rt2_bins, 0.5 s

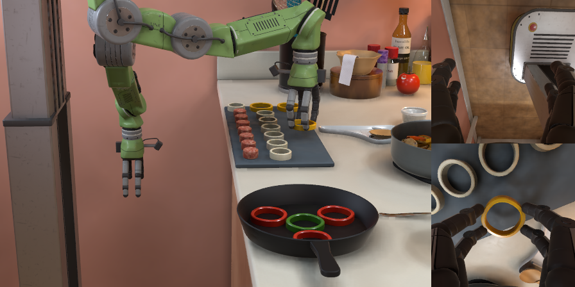R 544 -28 966, 0 0 -100, 42 91 0, 50, tips 18 -33 146, 18 33 147, -18 34 147, -18 -33 146. L 86 284 679, 0 0 -100, 0 -100 0, 126, tips 18 74 147, 18 -74 147, -18 -74 147, -18 74 147. Base. Camera 259 -1703 1455, 4 95 -31, 100 -4 0

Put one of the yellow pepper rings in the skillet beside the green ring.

0 126 44 145 128 128 128 183 128 128 128 128 128 128 128 128 128 128 128 128 128 128 128 128 128 128 0 128 128 128 128 128 128 128 128 128 128 128 128 128 128 128
